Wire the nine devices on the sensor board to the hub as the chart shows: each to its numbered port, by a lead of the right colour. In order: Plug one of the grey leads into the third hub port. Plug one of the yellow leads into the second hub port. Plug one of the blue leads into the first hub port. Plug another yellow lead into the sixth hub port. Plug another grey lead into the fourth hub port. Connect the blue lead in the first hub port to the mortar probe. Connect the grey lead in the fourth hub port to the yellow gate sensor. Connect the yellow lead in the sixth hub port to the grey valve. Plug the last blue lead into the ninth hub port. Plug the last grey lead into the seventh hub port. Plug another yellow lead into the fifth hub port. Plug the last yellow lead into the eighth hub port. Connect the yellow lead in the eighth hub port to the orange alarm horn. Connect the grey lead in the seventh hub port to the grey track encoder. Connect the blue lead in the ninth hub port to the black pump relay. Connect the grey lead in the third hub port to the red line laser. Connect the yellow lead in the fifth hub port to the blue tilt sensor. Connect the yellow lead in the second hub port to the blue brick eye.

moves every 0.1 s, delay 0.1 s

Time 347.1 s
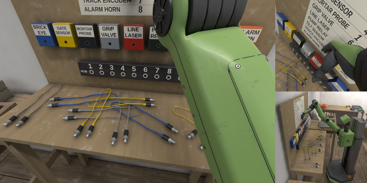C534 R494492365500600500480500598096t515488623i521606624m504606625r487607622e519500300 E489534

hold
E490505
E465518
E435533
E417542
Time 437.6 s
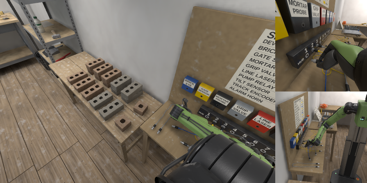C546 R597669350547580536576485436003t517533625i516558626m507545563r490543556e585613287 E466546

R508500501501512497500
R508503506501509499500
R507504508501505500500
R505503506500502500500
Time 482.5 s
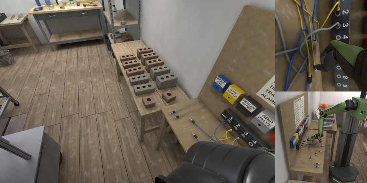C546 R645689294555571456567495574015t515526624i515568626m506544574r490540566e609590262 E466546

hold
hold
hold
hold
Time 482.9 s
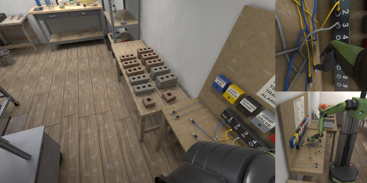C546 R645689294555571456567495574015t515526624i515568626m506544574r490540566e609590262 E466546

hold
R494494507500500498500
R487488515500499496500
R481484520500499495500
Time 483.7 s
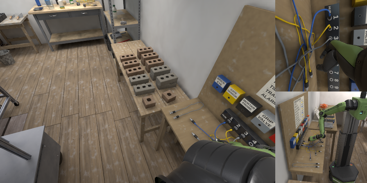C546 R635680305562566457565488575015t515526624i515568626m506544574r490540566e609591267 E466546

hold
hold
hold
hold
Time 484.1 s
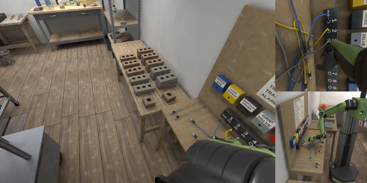C546 R634679307562565457565487575015t515526624i515568626m506544574r490540566e608591268 E466546

hold
hold
hold
B500500492
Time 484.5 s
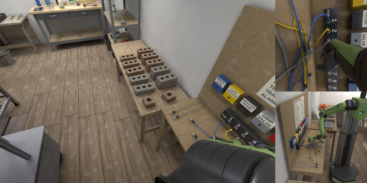C546 R634679306562565457565487575015t515526624i515568626m506544574r490540566e608591268 E466546

B500500476
R500500499 B500500458
R501500498 B500500446
B500500444
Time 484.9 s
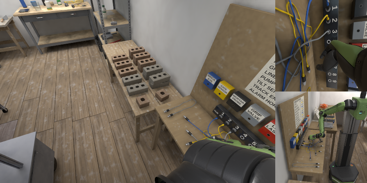C546 R634679306562565457565488575015t515526624i515568626m506544574r490540566e607591270 E466546

B500500451
B500500465
B500500483
R499499502
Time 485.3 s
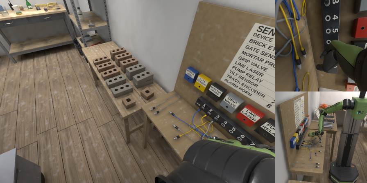C546 R634679306562565457565487575015t515526624i515568626m506544574r490540566e608591269 E466546

hold
hold
hold
hold
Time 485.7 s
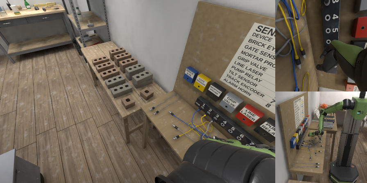C546 R634679306562565457565487575015t515526624i515568626m506544574r490540566e608591268 E466546

hold
hold
hold
hold
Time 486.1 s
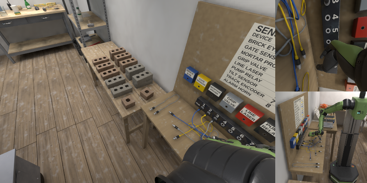C546 R634679306562565457565487575015t515526624i515568626m506544574r490540566e608591268 E466546

hold
hold
hold
hold
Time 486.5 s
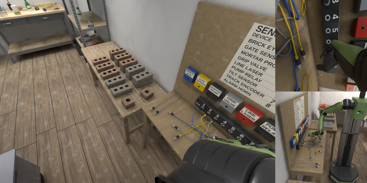C546 R634679306562565457565487575015t515526624i515568626m506544574r490540566e608591268 E466546

hold
hold
hold
hold
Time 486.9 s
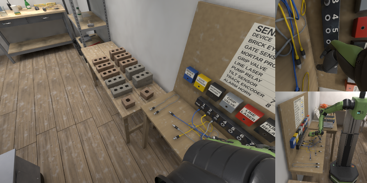C546 R634679306562565457565487575015t515526624i515568626m506544574r490540566e608591268 E466546

hold
hold
hold
hold
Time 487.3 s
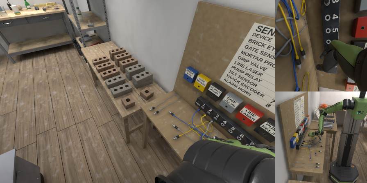C546 R634679306562565457565487575015t515526624i515568626m506544574r490540566e608591268 E466546

hold
hold
hold
hold
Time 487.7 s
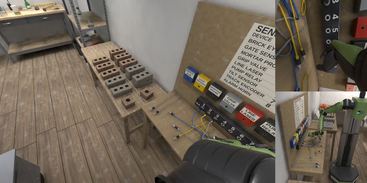C546 R634679306562565457565487575015t515526624i515568626m506544574r490540566e608591268 E466546

hold
hold
hold
hold
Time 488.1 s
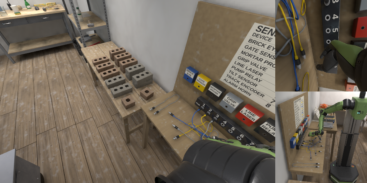C546 R634679306562565457565487575015t515526624i515568626m506544574r490540566e608591268 E466546

hold
hold
hold
hold
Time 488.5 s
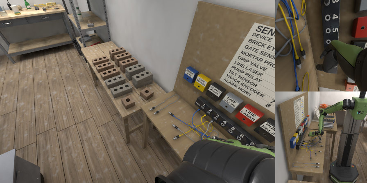C546 R634679306562565457565487575015t515526624i515568626m506544574r490540566e608591268 E466546

hold
hold
hold
hold
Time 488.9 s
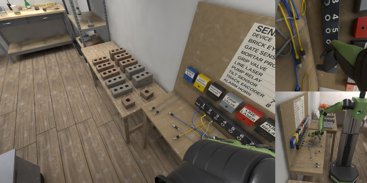C546 R634679306562565457565487575015t515526624i515568626m506544574r490540566e608591268 E466546

hold
hold
hold
hold
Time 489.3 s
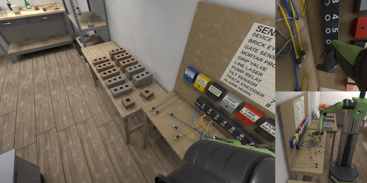C546 R634679306562565457565487575015t515526624i515568626m506544574r490540566e608591268 E466546

hold
hold
hold
hold
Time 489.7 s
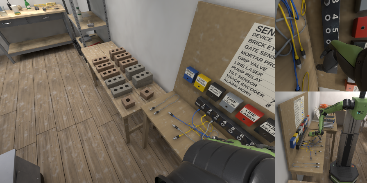C546 R634679306562565457565487575015t515526624i515568626m506544574r490540566e608591268 E466546

hold
hold
hold
hold
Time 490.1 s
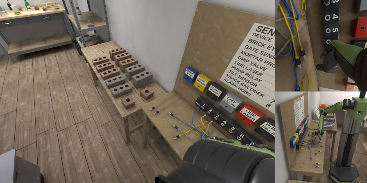C546 R634679306562565457565487575015t515526624i515568626m506544574r490540566e608591268 E466546

hold
hold
hold
hold
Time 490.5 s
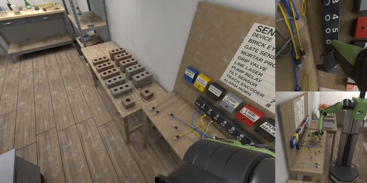C546 R634679306562565457565487575015t515526624i515568626m506544574r490540566e608591268 E466546

hold
hold
hold
hold
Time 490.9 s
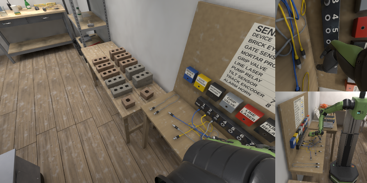C546 R634679306562565457565487575015t515526624i515568626m506544574r490540566e608591268 E466546

hold
hold
hold
hold
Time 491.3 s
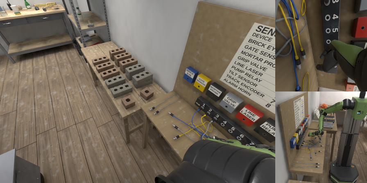C546 R634679306562565457565487575015t515526624i515568626m506544574r490540566e608591268 E466546

hold
hold
hold
hold
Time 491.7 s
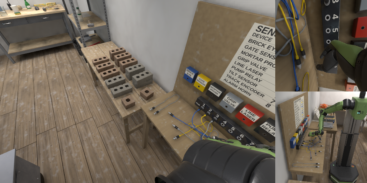C546 R634679306562565457565487575015t515526624i515568626m506544574r490540566e608591268 E466546

hold
hold
hold
hold
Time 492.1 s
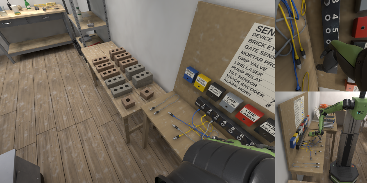C546 R634679306562565457565487575015t515526624i515568626m506544574r490540566e608591268 E466546

hold
hold
hold
hold
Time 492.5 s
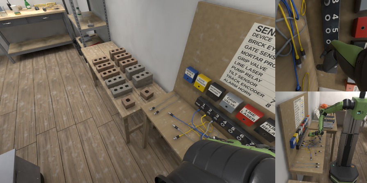C546 R634679306562565457565487575015t515526624i515568626m506544574r490540566e608591268 E466546

hold
R493504507500501501500
R487508515500502502500
R484511518500503503500
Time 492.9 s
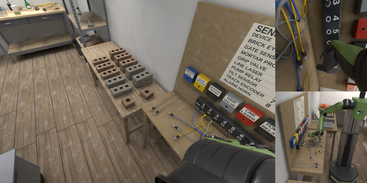C546 R632680309561566456566488574015t515526624i515568626m506544574r490540566e607592268 E466546

R484511518500503503500
R486510515500502503500
R489508511500502503500
R494505505
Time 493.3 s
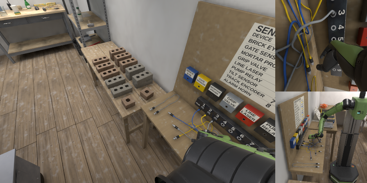C546 R625686316556569453570492571015t515526624i515568626m506544574r490540566e601602271 E466546

hold
hold
hold
hold
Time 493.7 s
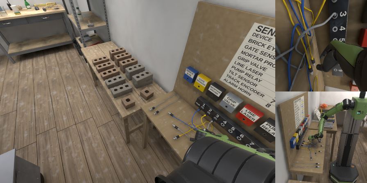C546 R624686316555569453570492571015t515526624i515568626m506544574r490540566e601602271 E466546

hold
hold
R501499500
hold
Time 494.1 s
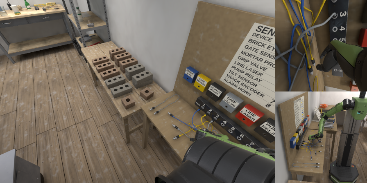C546 R624686316555569453570492571015t515526624i515568626m506544574r490540566e601602271 E466546

R500500500
hold
hold
hold
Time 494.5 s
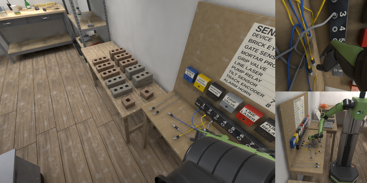C546 R625686316555569453570492571015t515526624i515568626m506544574r490540566e601602271 E466546

hold
hold
hold
hold
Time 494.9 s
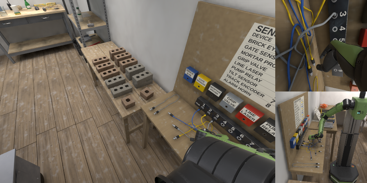C546 R625686316555569453570492571015t515526624i515568626m506544574r490540566e601602271 E466546

hold
hold
hold
hold
